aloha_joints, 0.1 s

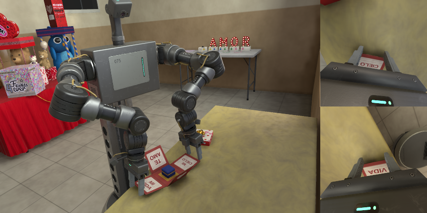R joints 87 24 -118 103 -70 -13 79, 479 -235 27, 5 -15 -99, -100 1 -5, 60. L joints 88 3 -119 94 -70 -6 95, 472 92 27, 4 15 -99, 100 6 5, 60. Torso joints 746. Base. Camera 1144 -548 634, -77 54 -35, 60 80 -9
[1.533, 0.050, -2.074, 1.637, -1.223, -0.106, 1.651, 0.54, 1.527, 0.424, -2.064, 1.801, -1.221, -0.227, 1.385, 0.55, 0.746, 0.000, 0.000, 0.000]

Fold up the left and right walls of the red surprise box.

[1.557, 0.139, -2.015, 1.689, -1.155, -0.059, 1.572, 0.54, 1.555, 0.505, -2.016, 1.827, -1.157, -0.138, 1.283, 0.55, 0.745, 0.000, 0.000, 0.000]
